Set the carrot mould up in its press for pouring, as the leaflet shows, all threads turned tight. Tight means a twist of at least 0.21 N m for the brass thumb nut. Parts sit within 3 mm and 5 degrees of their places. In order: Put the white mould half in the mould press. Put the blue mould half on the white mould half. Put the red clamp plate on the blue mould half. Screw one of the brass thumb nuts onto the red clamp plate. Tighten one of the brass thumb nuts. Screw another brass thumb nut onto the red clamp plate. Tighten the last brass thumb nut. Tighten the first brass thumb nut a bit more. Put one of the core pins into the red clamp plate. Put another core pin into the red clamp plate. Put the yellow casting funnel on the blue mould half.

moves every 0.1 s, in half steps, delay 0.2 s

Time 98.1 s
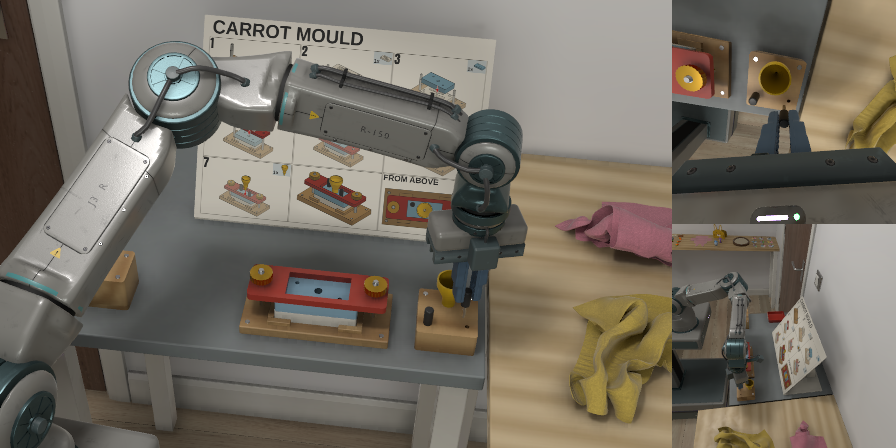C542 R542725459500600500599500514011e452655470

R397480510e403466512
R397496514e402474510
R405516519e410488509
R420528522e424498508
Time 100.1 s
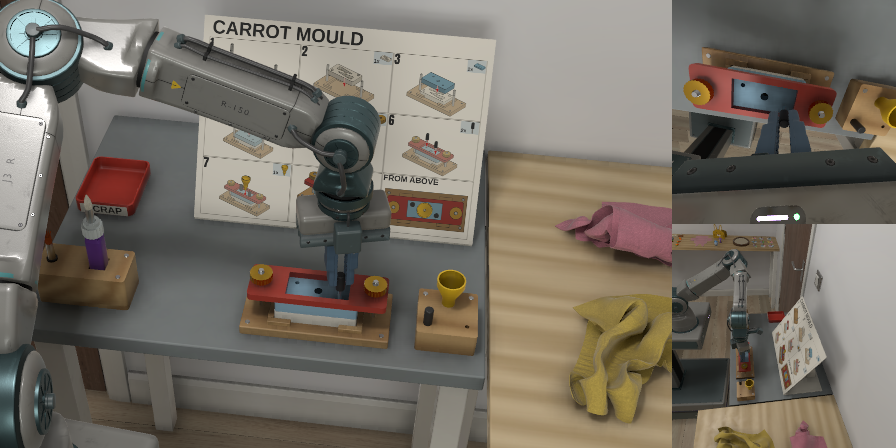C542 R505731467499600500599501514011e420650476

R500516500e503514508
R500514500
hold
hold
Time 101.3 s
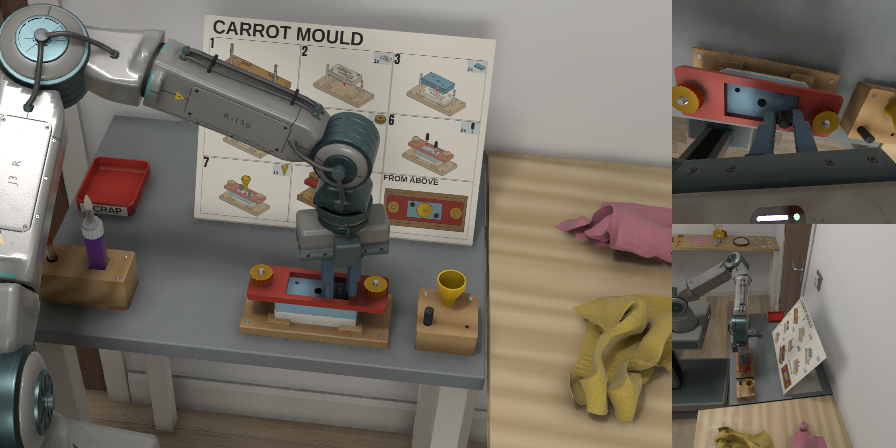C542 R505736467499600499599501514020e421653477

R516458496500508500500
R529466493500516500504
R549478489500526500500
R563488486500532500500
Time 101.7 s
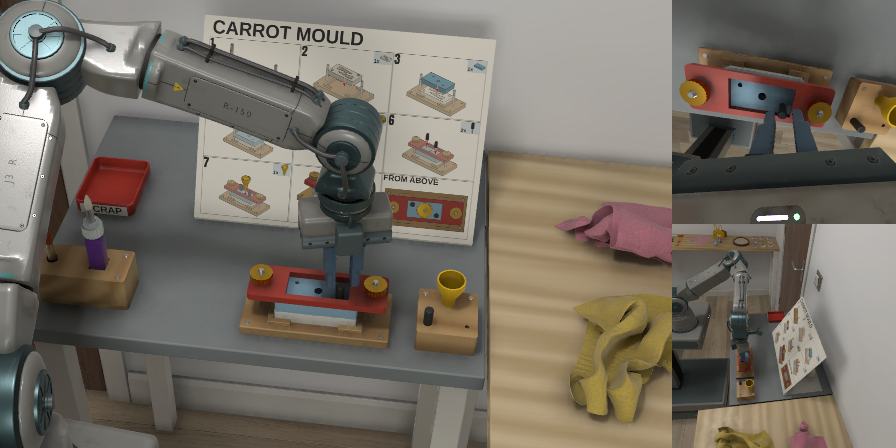C542 R506729466499600499599501511020e421651476

R571496485500536498500e565528506
R571502485500538498500e567532505
R569504487502536498500e566530501
R565506488502532498500
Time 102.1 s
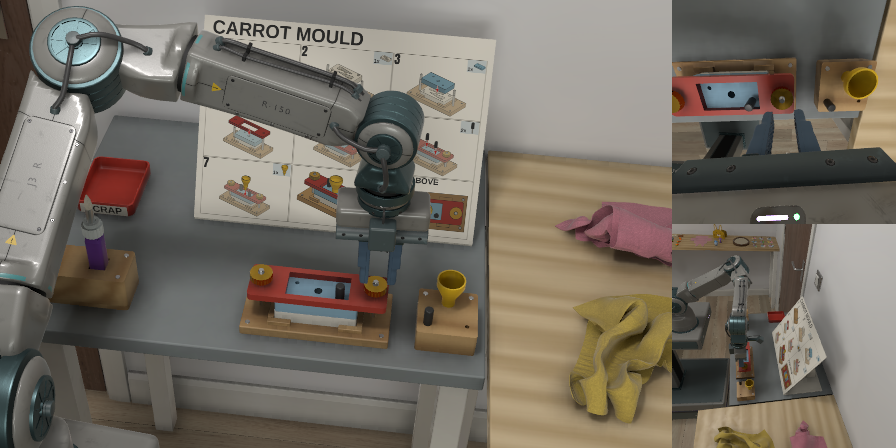C542 R521726463500600499599500485024e436655476

R549504489500526498500
R531504493500518500500
R516500496
R506500499
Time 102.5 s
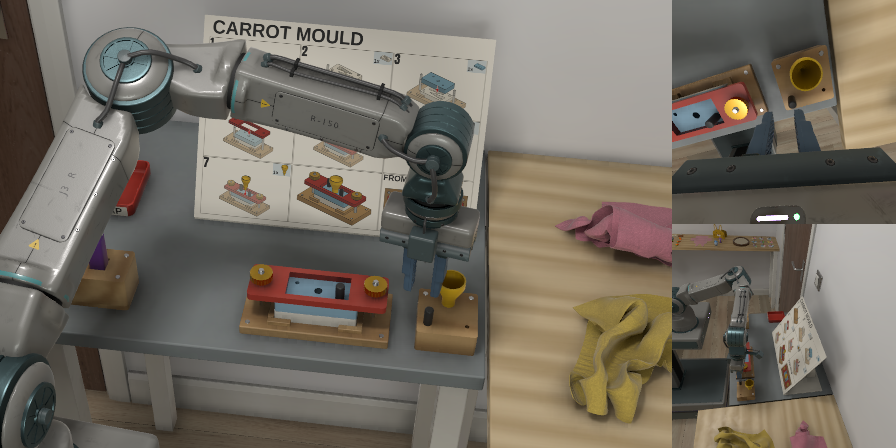C542 R532727460500600499594500465024e445659476

hold
hold
R500518498
R500536498
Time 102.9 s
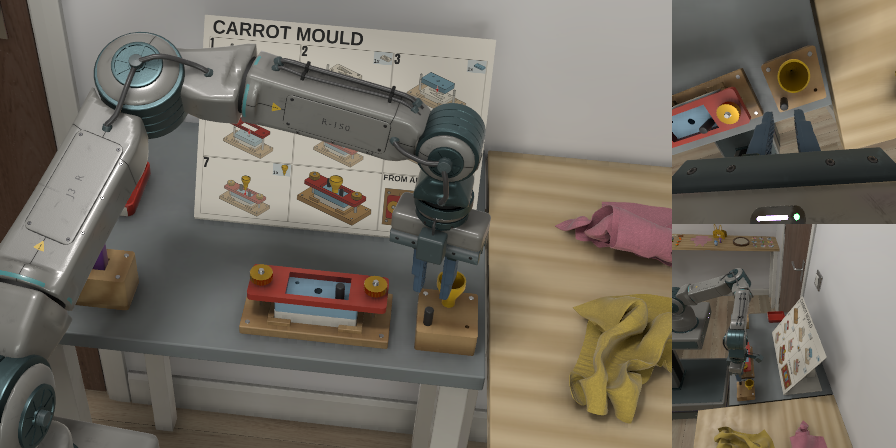C542 R534727460500600500592500462024e447660475

R500546500
R500542500e503522508
R500532500e503520508
R500522500e501514506
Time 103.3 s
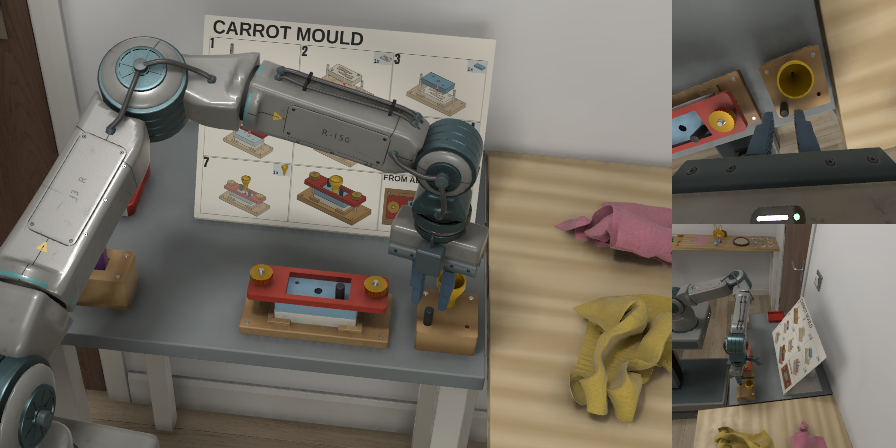C542 R534734460500600500593500462024e448662476

R500510498
hold
hold
R500500502502500500476
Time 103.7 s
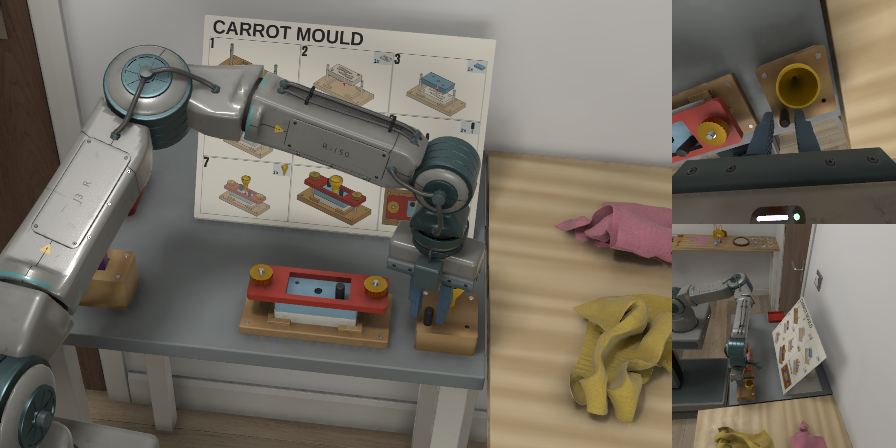C542 R534739460500600500592500462024e449665477

hold
hold
hold
hold
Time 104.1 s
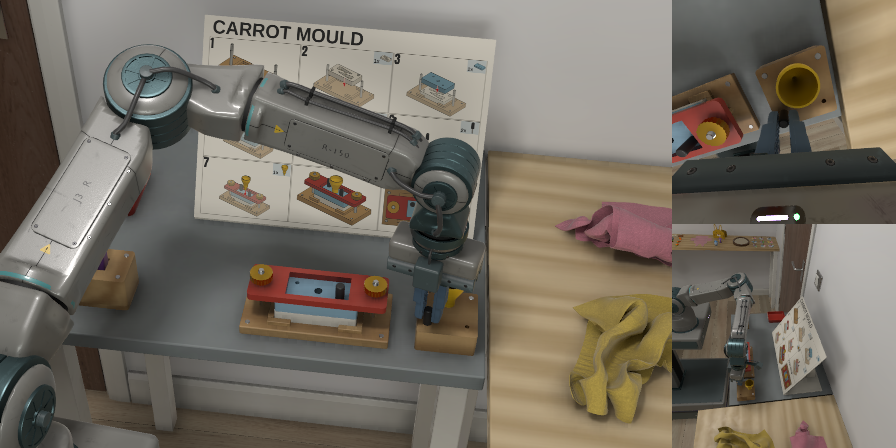C542 R534739460500600501592500462011e449665477

hold
R500480498
R498460500
R494448503
R486446505
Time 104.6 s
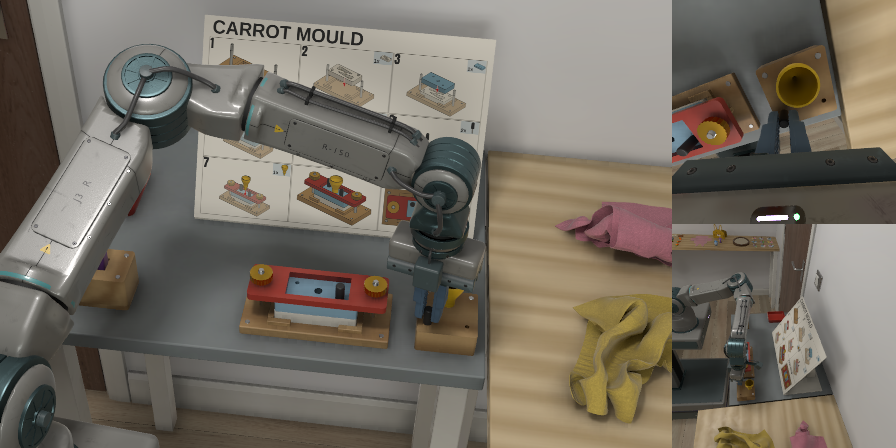C542 R534736460500600501592500462011e448663476

R467440511e462474500
R442440520
R421454530498502500500
R405470534
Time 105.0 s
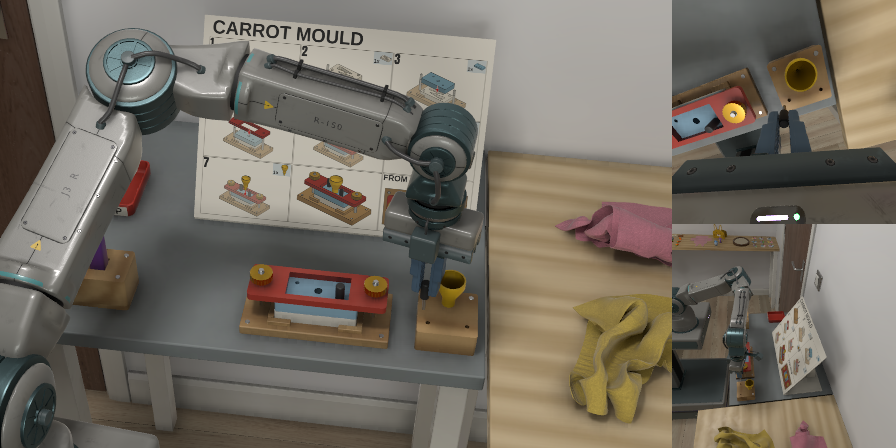C542 R531726461500600501593500462011e444658475

R399492534500500502500e400486508
R396510530e402498508
R404524526e408504505
R416528520e420506502
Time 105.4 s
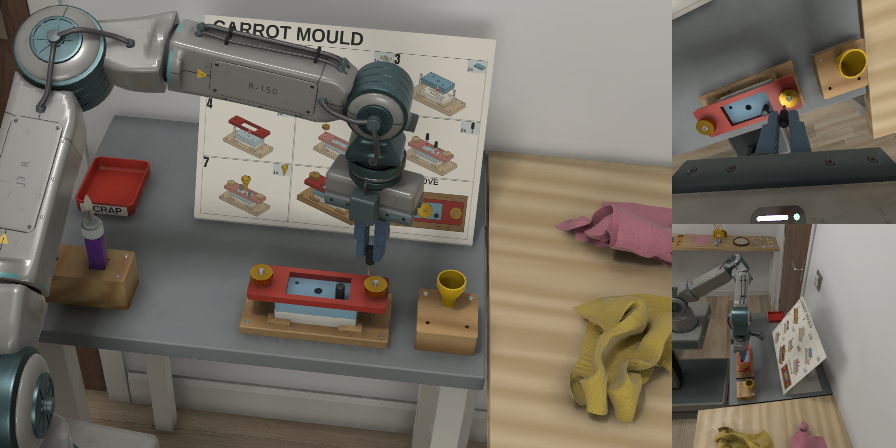C542 R512719468500600500592500462011e424653477

R441524514e442506500
R463516510e466506499
R480510504
R488504501
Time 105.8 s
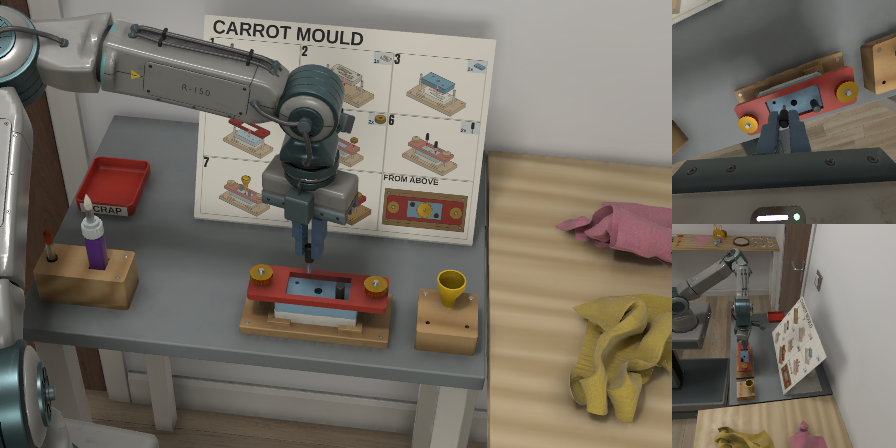C542 R493724473499600500592501462011e405654478

R494502501
hold
hold
hold
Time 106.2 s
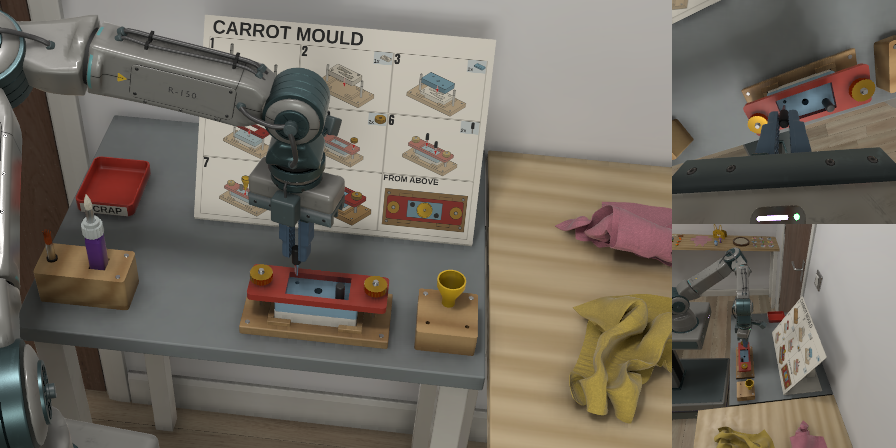C542 R491725474499600500592501462011e403654478

R502512500500500502500
R504522500
R504524500498500502500
R500520502
R498518502
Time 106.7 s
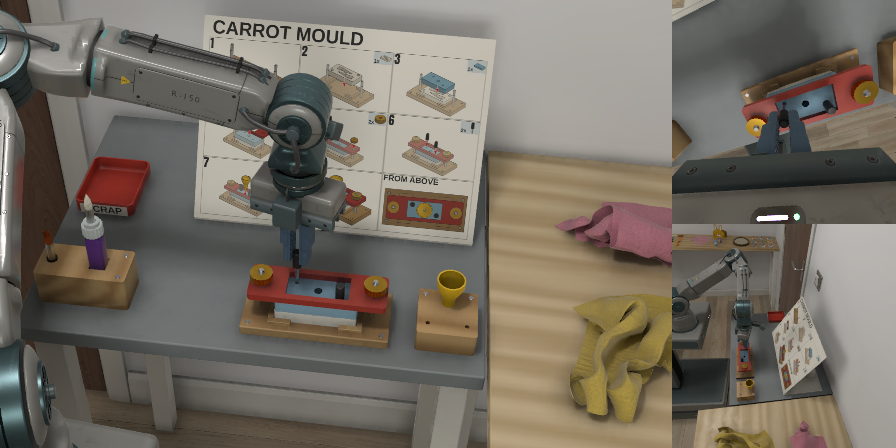C542 R491728474498600500592502462011e405655478

R500518500
R500516500
R500516500
R500516500
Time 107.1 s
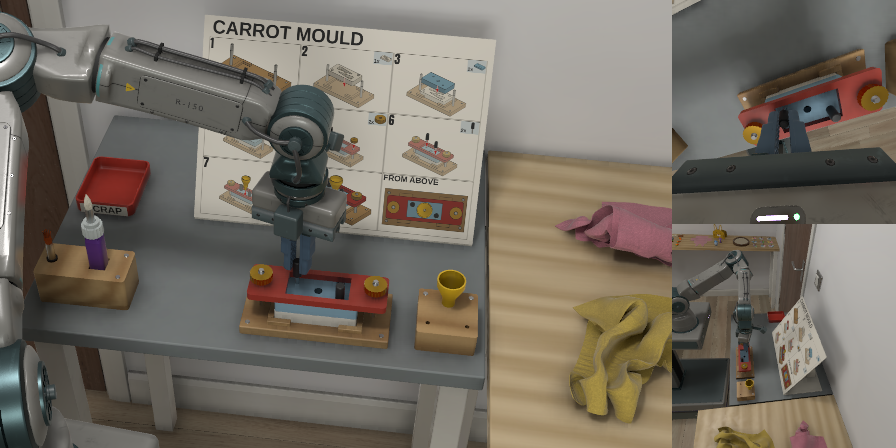C542 R491732474498600499592502461011e405657479

R500514500
hold
hold
R500502500500500500510
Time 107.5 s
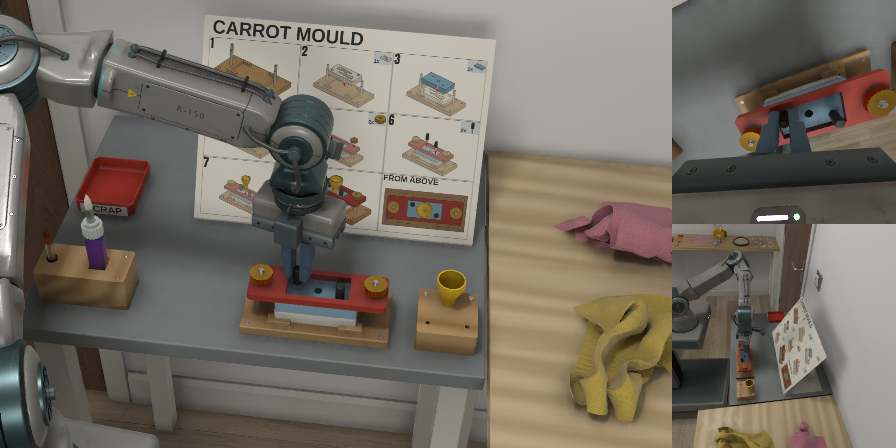C542 R491735474498600499592502461011e406658480

R500502500500500500509
hold
hold
hold
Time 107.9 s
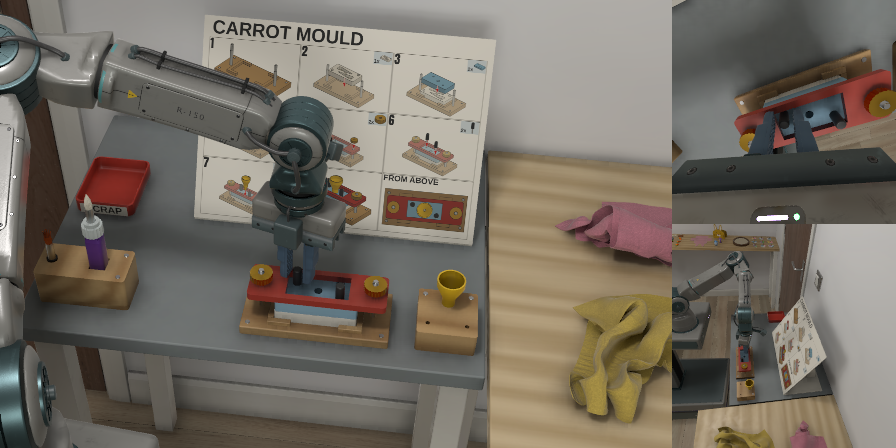C542 R491736474498600499592502461020e406658480

hold
R500480500e498498498
R504462500
R516454498500498500500
R534456497500494500500
R560462494500490500500
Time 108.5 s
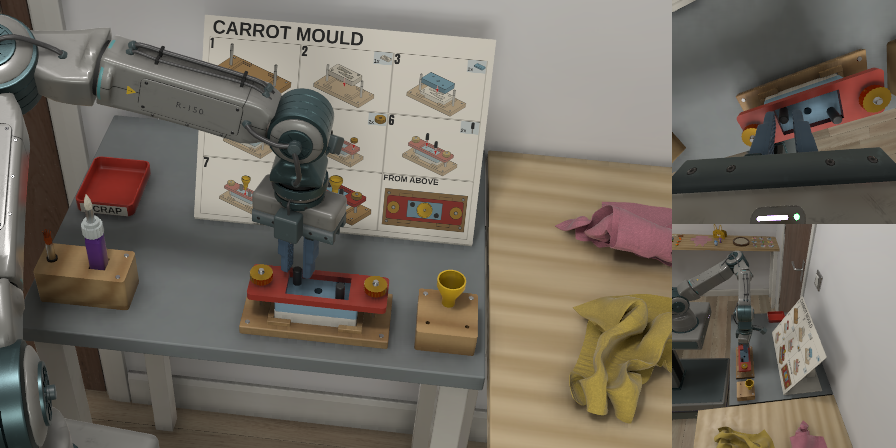C542 R492730474498600500592502462020e406656479

R584470492500488498530e576494500
R600482490500486498500e593504501
R604492492500486500500e600510496
R605496490500484500500e602514492
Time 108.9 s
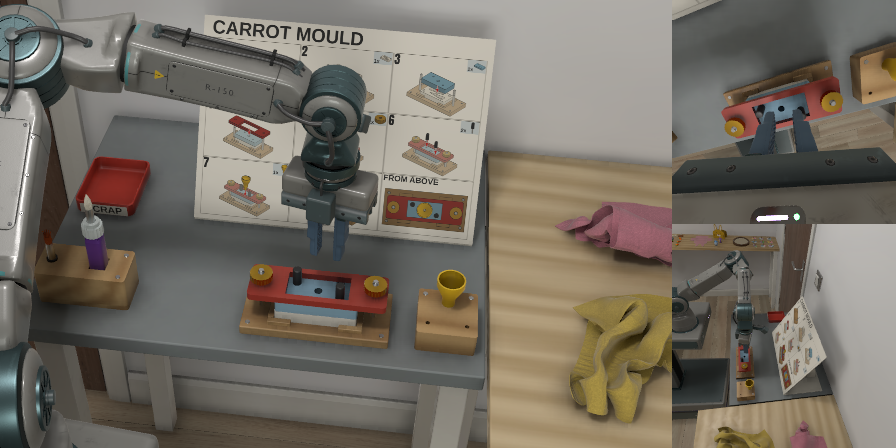C542 R503723473499600499595501468021e416654478

R605500490500484498500e599516488
R598502492502486498500e593516483
R588502493502488498500e582518480
R568502493500490498500
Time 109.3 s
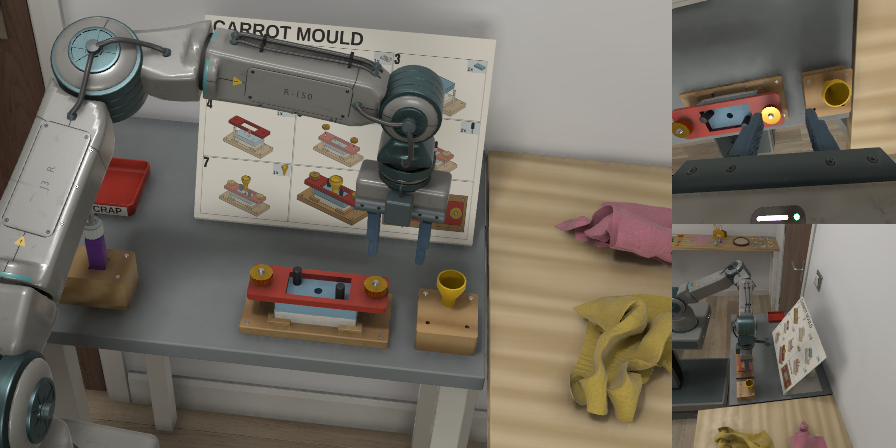C542 R526722470499600499598501479050e438657476

R546502497500492498500
R524500500
hold
hold
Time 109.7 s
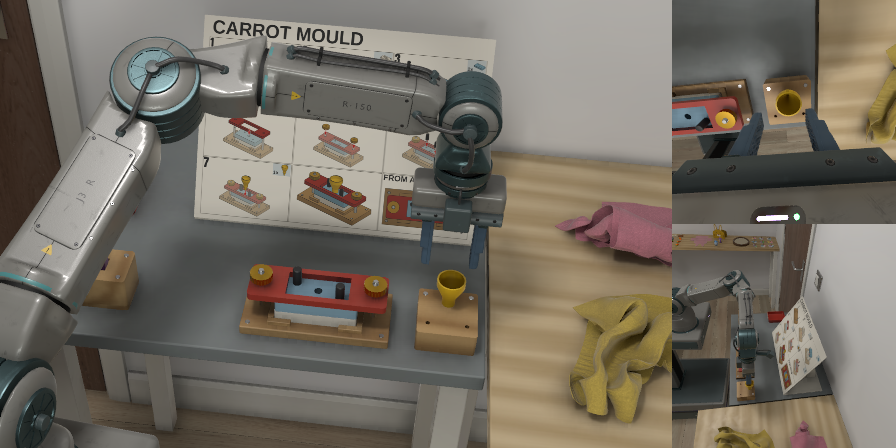C542 R542723469500600499599500487050e454660472

hold
hold
R500518500
R498536500502500500500
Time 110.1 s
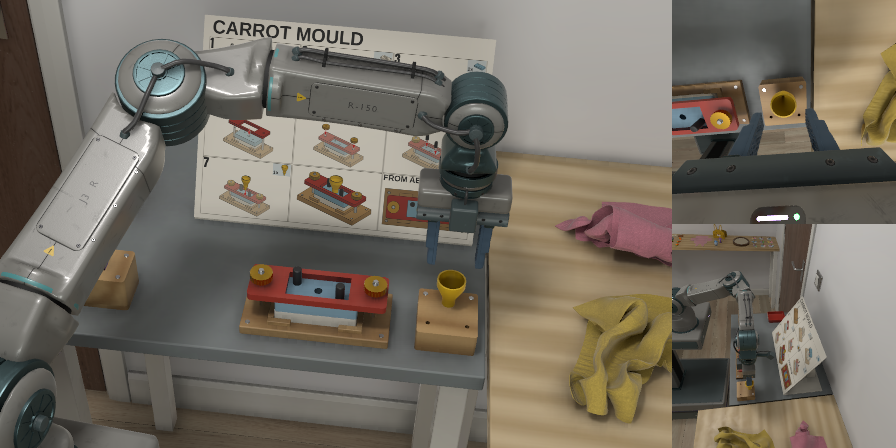C542 R542723469500600500599500487050e454660472

R498544502
R500542502
R500532500e505520510
R500520500
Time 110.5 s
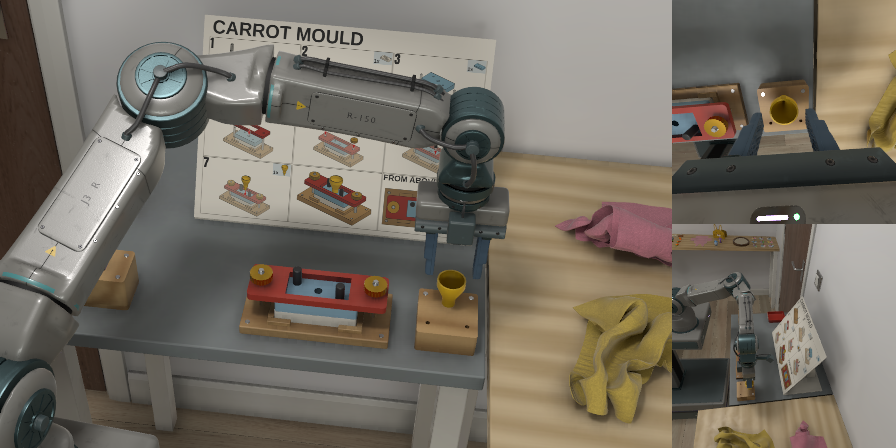C542 R542730469500600500599500487050e454663473

R500510500
hold
hold
R500500500500500502493
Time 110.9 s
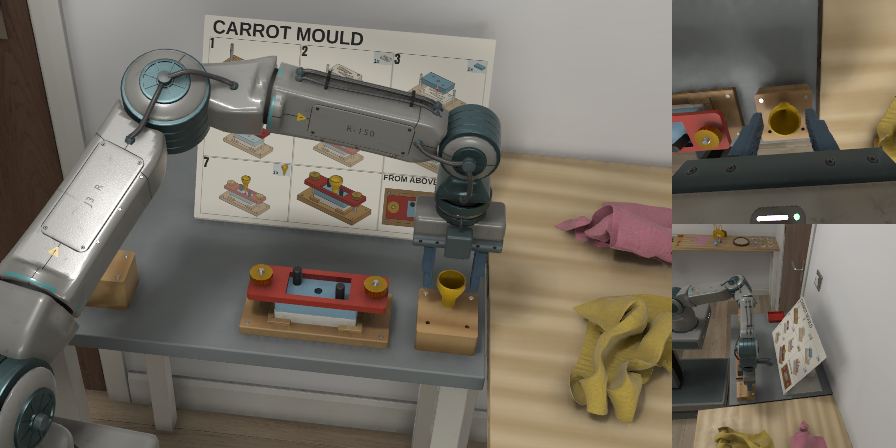C542 R542734469500600500599500487050e454665474

hold
R500500500500500500493
hold
R500498500500500500493
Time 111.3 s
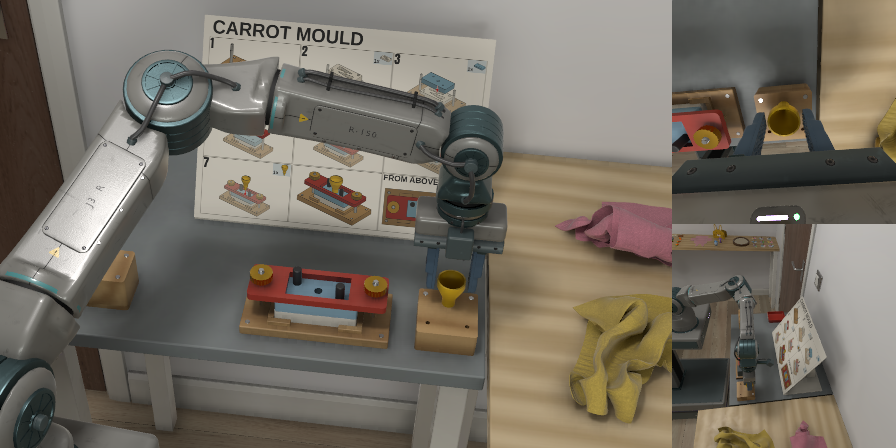C542 R542734469499600500599501487043e455665474

hold
R500500500
R498500500500500500504
hold
